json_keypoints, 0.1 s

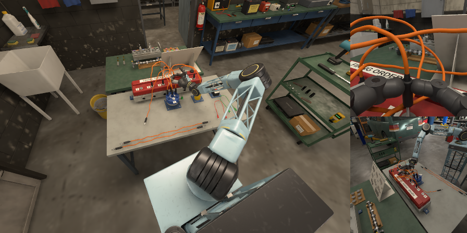R 909 -271 214, 95 32 -4, 31 -95 -8, 7, tips 0 -17 157, 30 95 176, 0 13 160, -30 94 176. Base. Camera 6 170 974, 53 -27 -81, -45 -89 0
{"arm": {"points": [795.2, -308.7, 219.1, 904.8, -258.1, 214.8, 913.1, -283.4, 212.7], "thumb": [0.0, -17.4, 156.8], "index": [30.3, 94.8, 176.0], "middle": [0.0, 12.5, 160.1], "ring": [-30.3, 94.5, 176.1]}, "base": [0.0, 0.0, 0.000]}

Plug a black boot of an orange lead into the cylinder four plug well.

{"arm": {"points": [795.9, -307.9, 214.3, 906.4, -260.6, 208.2, 912.6, -279.5, 206.7], "thumb": [0.0, 1.2, 145.4], "index": [30.3, 94.5, 176.2], "middle": [0.0, -18.6, 137.6], "ring": [-30.3, 94.6, 176.1]}}
